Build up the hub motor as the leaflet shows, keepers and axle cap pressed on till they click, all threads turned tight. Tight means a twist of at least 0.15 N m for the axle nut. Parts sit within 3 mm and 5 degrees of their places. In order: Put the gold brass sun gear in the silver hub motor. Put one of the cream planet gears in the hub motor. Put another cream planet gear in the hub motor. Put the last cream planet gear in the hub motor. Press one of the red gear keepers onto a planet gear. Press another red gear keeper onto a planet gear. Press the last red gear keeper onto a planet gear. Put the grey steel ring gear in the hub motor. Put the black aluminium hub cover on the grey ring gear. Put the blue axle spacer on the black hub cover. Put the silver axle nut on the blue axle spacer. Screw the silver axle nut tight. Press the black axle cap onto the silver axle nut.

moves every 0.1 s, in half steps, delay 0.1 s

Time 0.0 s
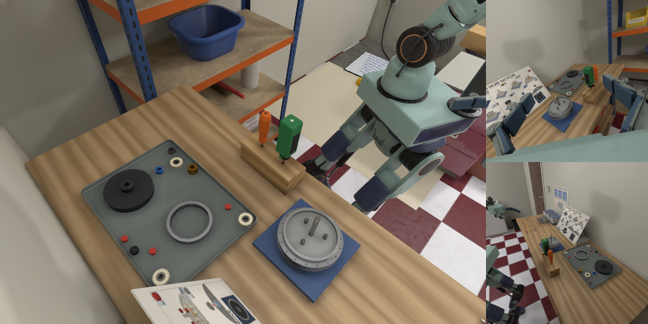C551 R604594345402517509509500600138e649521399

hold
B501498503
B504493513
B508486525
B511480537
B514475546
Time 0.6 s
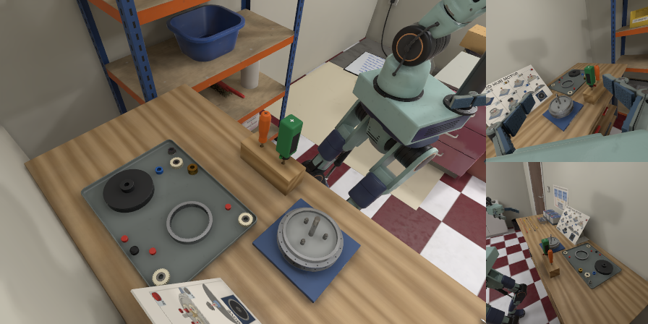C551 R606594347401517502502500600138e647521404

B517471553
B519469558
B520467561
B519468560
B518470556
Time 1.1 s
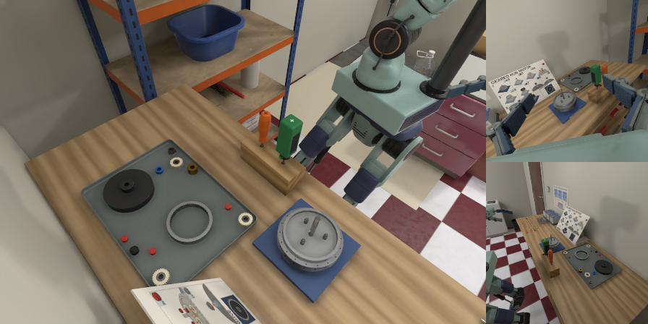C551 R611594356403517481480500598138e639521420

B515474549
B512478540
B509483531
B506490519
B502497507
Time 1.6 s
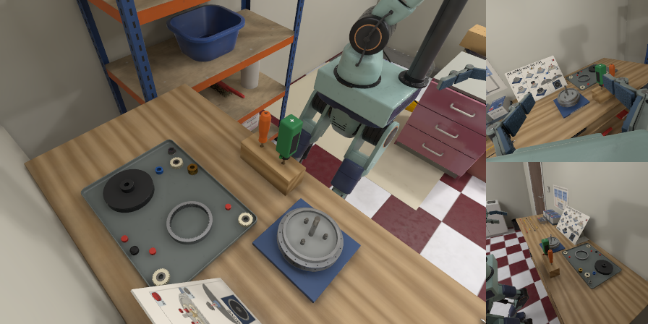C551 R613594362407517467467500594138e632521429

hold
hold
hold
R496502496
R483506475500500497500
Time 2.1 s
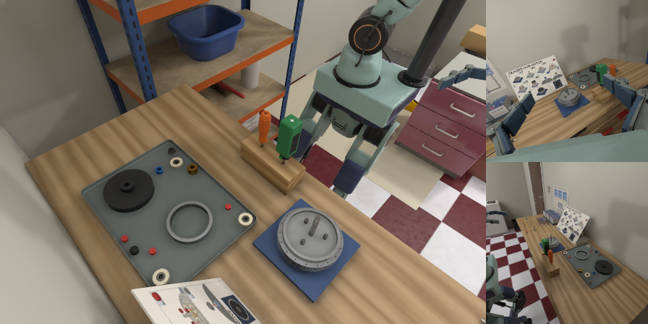C551 R613594362407517467467500594138e632521429

R466512449503500494500
R448518428504500493500
R436520422503498492500
R425518422503498489500
R419516431503498489500
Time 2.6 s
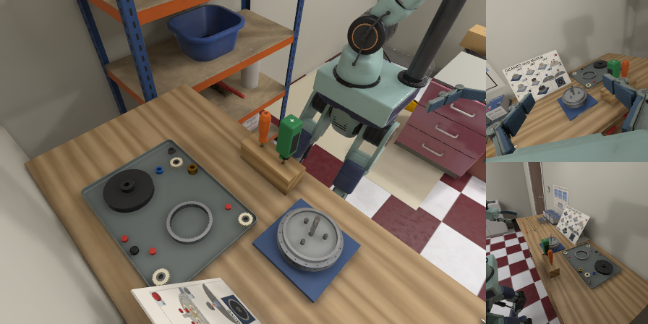C551 R598598344408524468467499594138e627522422

R409514438504496487500
R405512448504496487500
R400508462504496487500
R395506472504496487500e456482510
R393502486503498486500
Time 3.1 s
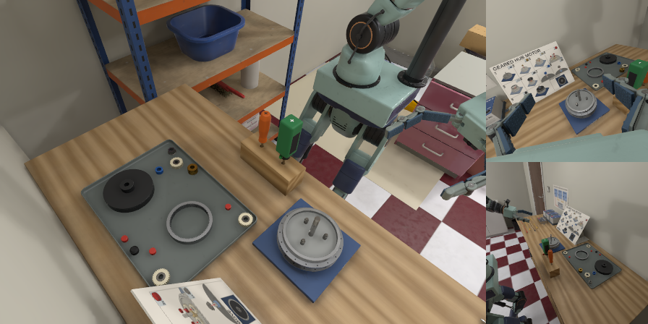C551 R571601331412535468465499594138e617520419

R393498497504498484500
R388496507506498486500
R391496513504498487500
R393500517504498487500
R394504521504498484500
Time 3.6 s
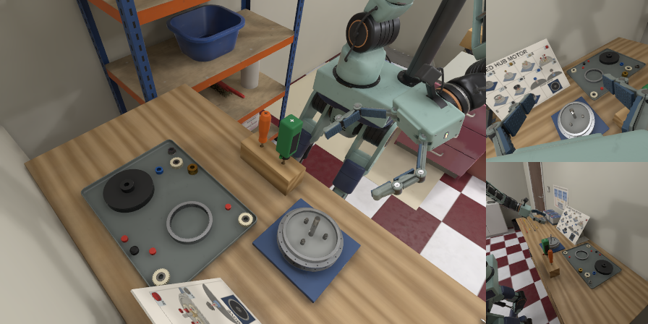C551 R541601332417547469464499593138e603515425

R393508525504498484500
R395510528504498487500
R397516530504498487500
R400522533504498487500
R401528537504498487500
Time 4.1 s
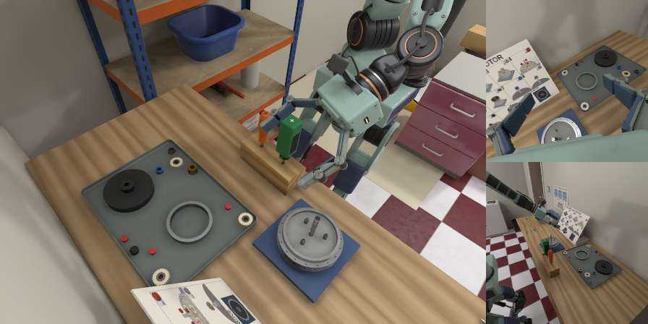C551 R511605340425559470463500593138e594513428

R404532540504498487500
R405534541504500487500
R410538542504500487500
R412544545504498487500
R411546547504498490500
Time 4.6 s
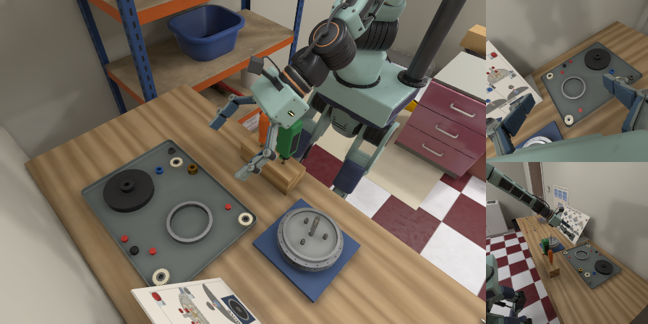C551 R486615352433569472462500592138e584516423

R412548548504498490500
R417546547504500490500
R419544547503500492500
R425542541503498492500
R442532533503498494500
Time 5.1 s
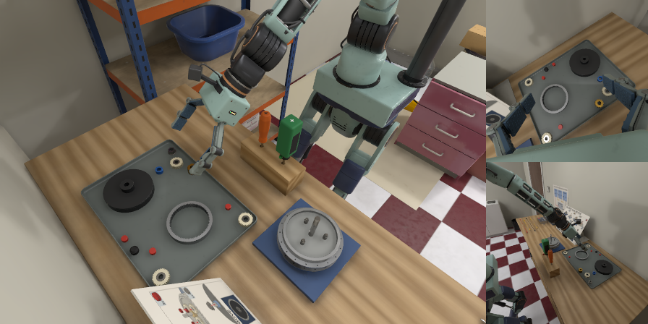C551 R463628365440575474461500592138e562521423

R459520524501500496500
R483510511
R496502504
R500500500
hold
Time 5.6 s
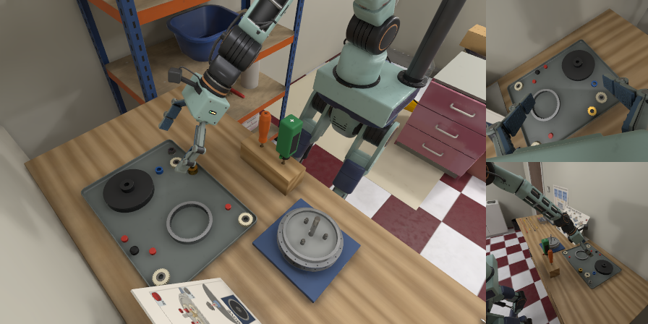C551 R457631368441577475461500592138e556523426

R501502504500498500460
R511516520501496499460
R523530540503492494460
R531548557504486490460
R533560564506482489460
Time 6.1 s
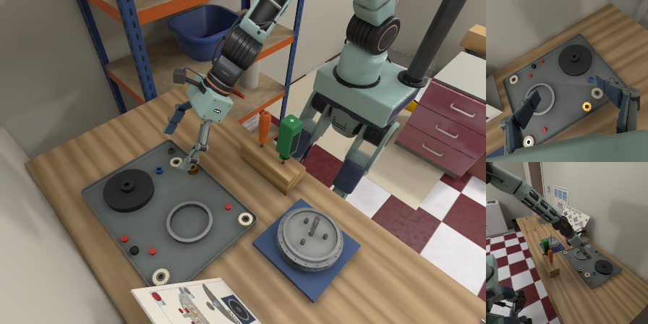C551 R461637376446579473455500589105e554522431

R528568557506482489460
R521568541506484489460
R510564524504488490466
R500546506503492494500
R499524499
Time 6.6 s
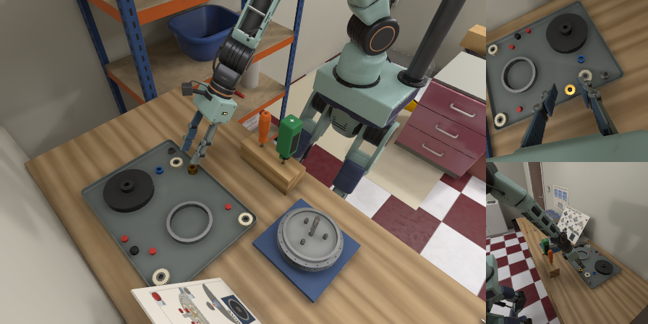C551 R466654386456585470444500583042e543527439

hold
hold
hold
R496516499
R493532496
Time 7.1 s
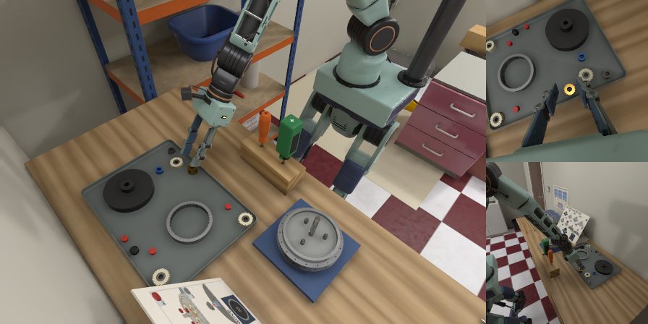C551 R465656385456585470443500582042e542528438

R494540497
R496536499
R497528500
R500520500
R500510500
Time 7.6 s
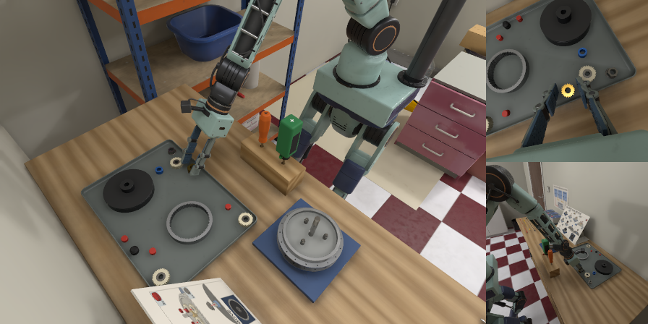C551 R464665385457585470443500582042e539533430

hold
hold
hold
R500500500500500500460
R500500500500500500460
R500500500500500500460
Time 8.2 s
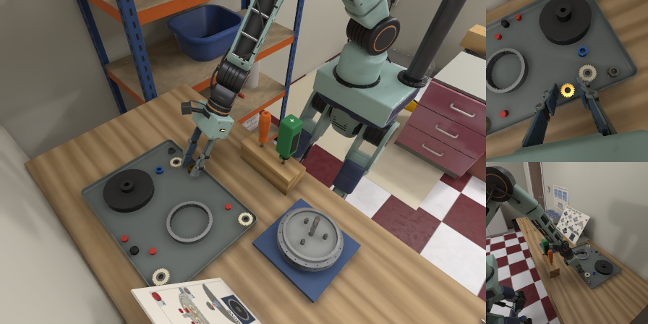C551 R464665385457585470443500582032e539533429

hold
hold
hold
hold
hold
R500472500
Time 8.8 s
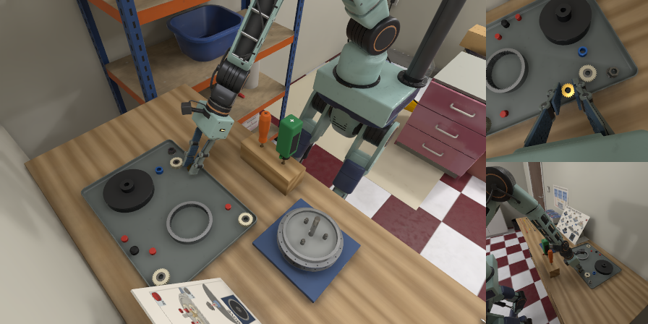C551 R464665385457585470443500582025e539533429

R504442496
R514424477
R525426458500498500500
R537438435500496500500
R545454424500494500500e535482479
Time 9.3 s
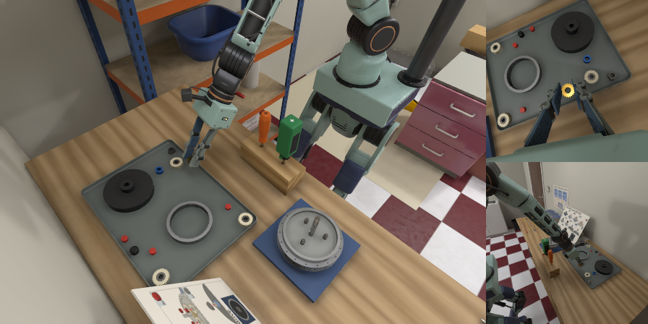C551 R468649378456585470443500582025e546525438

R547464417500494500500
R549470417500496500500
R555472417499496499500
R558472419499494501500
R562472426499494501500
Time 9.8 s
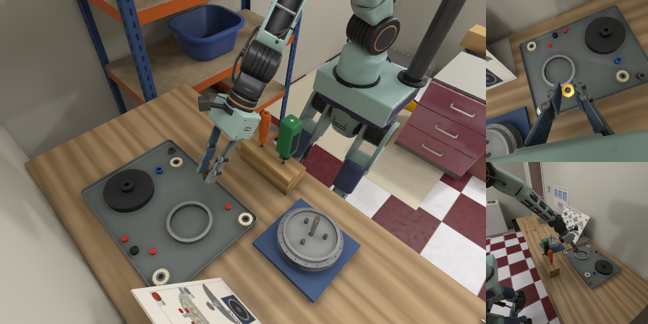C551 R482639355458585468439500579025e555522429

R569472431500494500500
R576470438500494500500
R581470445499494499500
R588472452
R588474460500496500500
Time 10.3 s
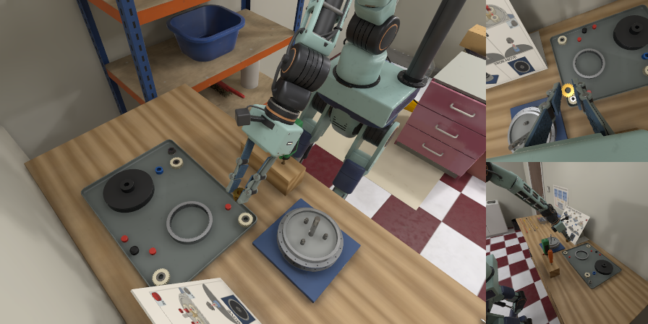C551 R503631337460585465435500576025e565519425

R589474467500494500500
R593472472500494500500
R596476474
R596480472500496500500
R583496476500496500500
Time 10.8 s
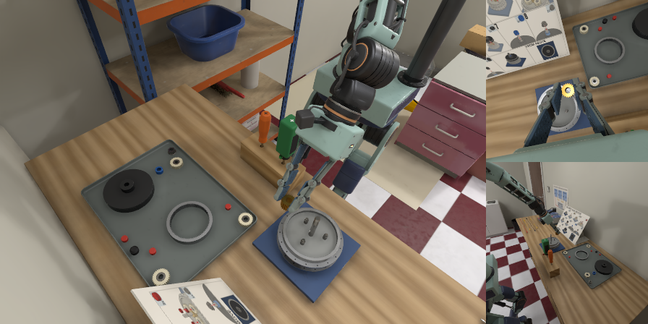C551 R529624328461585464432500573025e576516425

R571514480501496499500
R544528487
R518532496
R503520500
hold
